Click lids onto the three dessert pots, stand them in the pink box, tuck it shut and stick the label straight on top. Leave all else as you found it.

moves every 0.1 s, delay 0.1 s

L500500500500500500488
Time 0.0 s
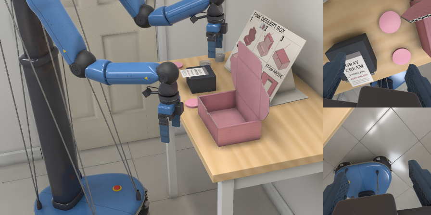C530 R494723584500600500462500407094e421666616 L544693685500600500463500407094e473659713

L497503498
L493508496499501498500
L486516491498501496500
L477525486498502495500
L472531484498503494500
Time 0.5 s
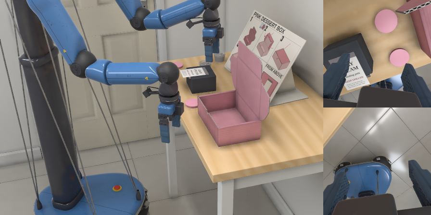C530 R494723584500600500462500407094e421666616 L539698682504600498461500408082e469662714

R499499500 L470534483497503493500
L470534483496502493500
L470534484496502493500
L470534487497503493500
L470533490497503494500
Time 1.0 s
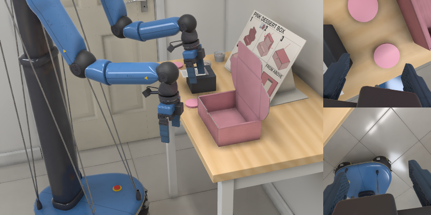C530 R494723584500600500462500407094e421666616 L523717673517598492457500410082e448671719

L475527494497502495500
L483518498498501497500
L491510500
hold
hold
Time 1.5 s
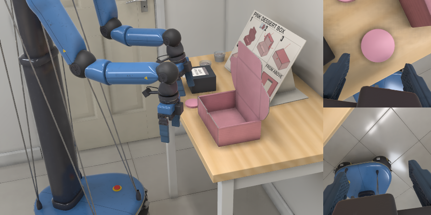C530 R494722584500600500462500407094e421666616 L513728671523597489454500411082e435674725

L501500500500500499500
L502504499
L505508497
L510515495
L513521494
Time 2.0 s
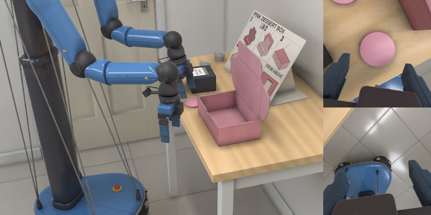C530 R494722584500600500462500407094e421666616 L515731670523597489454501411082e436674724

L511521494
L508518496
L505514498
L502510499
hold
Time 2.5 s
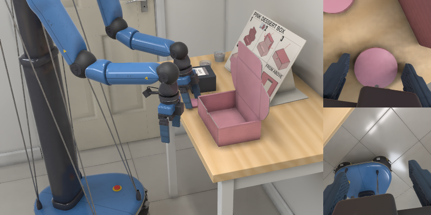C530 R494723584500600500462500407094e421666616 L520741668523597489454501411082e441673721

L500500500
L500501500500500500460
L500500500499500500460
L500500500500500500460
hold
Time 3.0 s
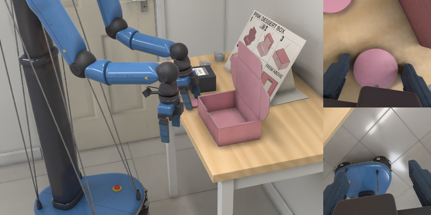C530 R494723584500600500462500407094e421666616 L520742668523596488454500411078e442673721

L500500500500500500460
L500500501500500500490
L500500501500500500490
L500500500500500500490
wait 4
L500493500
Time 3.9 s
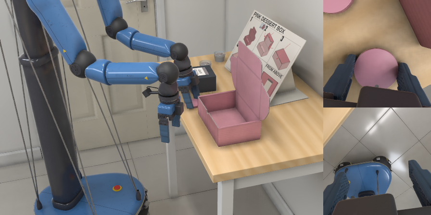C530 R494723584500600500462500407094e421666616 L520742668523597488454500411066e442673721

L500483501499500499500
L501470506497502497500
L502461513495503496500
L504459521492505495500
L505462529491506494500
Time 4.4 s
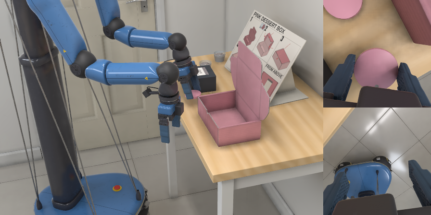C530 R494723584500600500462500407094e421666616 L520730670527595483452498412066e438674724

L507469536492506493500
L508478542494504494500
L510487546496502496500
L511495549500500497500
L512501550504498500500
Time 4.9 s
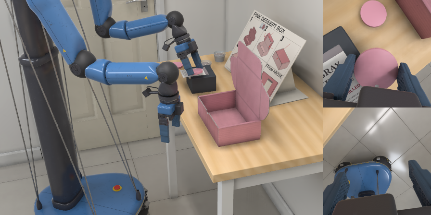C530 R494722584500600500462500407094e421666616 L524715691534588468444492418066e428675731

L512504550506497502500
L511505550505497501500
L510506551504497501500
L510508551502496500500
L510510549501496499500
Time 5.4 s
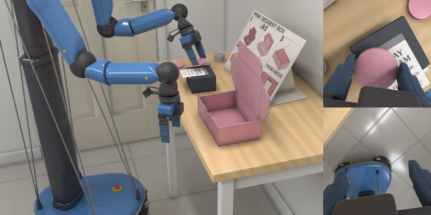C530 R494723584500600500462500407094e421666616 L531716719534591475447497415066e431675732

L510513547502496499500
L510515543503496500500
L508513532502496500500
L505508520502497500500
L502504509
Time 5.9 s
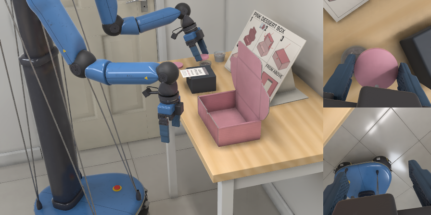C530 R494723584500600500462500407094e421666616 L536723743537591480453499411066e437674735

hold
hold
hold
L503502506
L506505512
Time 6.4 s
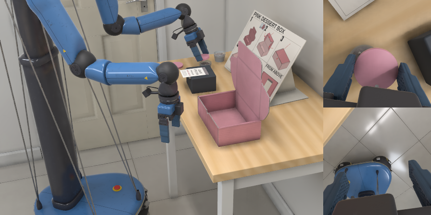C530 R494723584500600500462500407094e421666616 L536724745537591482455500411066e438674735

L506510512
L505515508500500501500
L503513504
L502508500
L502504498
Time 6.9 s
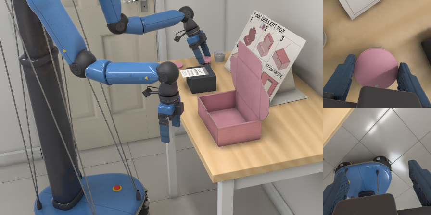C530 R494723584500600500462500407094e421666616 L539730750536591481454500411066e442674737

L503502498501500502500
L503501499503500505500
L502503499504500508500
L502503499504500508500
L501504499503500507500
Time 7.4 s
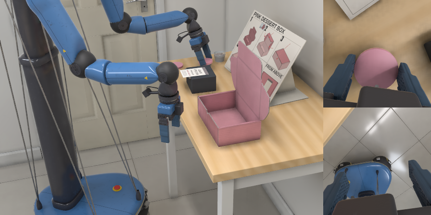C530 R494723584500600500462500407094e421666616 L541732749529594485455500411066e446673737

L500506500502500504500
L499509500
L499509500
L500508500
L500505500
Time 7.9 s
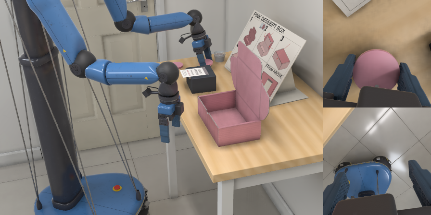C530 R494723584500600500462500407094e421666616 L541736749523597488455500411065e450672738

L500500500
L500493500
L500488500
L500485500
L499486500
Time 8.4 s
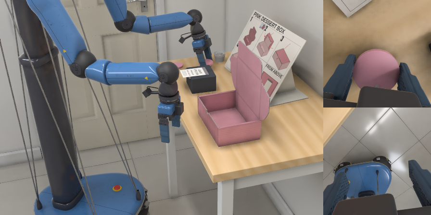C530 R494723584500600500462500407094e421666616 L541735749523597488455500411065e449672738

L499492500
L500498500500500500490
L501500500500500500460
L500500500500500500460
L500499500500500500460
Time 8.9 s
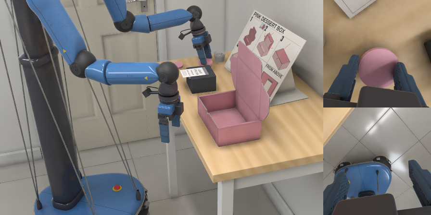C530 R494723584500600500462500407094e421666616 L541731749523597488455500411056e449672738

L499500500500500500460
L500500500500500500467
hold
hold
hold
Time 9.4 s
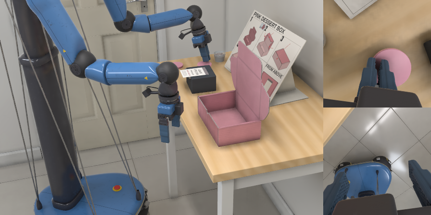C530 R494723584500600500462500407094e421666616 L541730749523596488454500411001e449672738

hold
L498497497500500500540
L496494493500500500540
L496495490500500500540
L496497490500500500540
